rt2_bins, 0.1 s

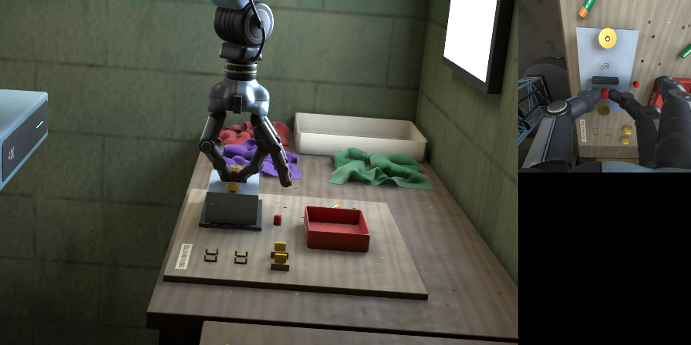R 508 316 911, 1 0 -100, 100 -7 1, 10, tips 0 -17 175, 30 97 176, 0 16 178, -30 97 176. Camera 444 -1261 1326, 7 96 -26, 100 -5 7

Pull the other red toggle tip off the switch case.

0 128 128 129 128 128 128 255 128 127 129 128 128 128 128 129 128 128 128 128
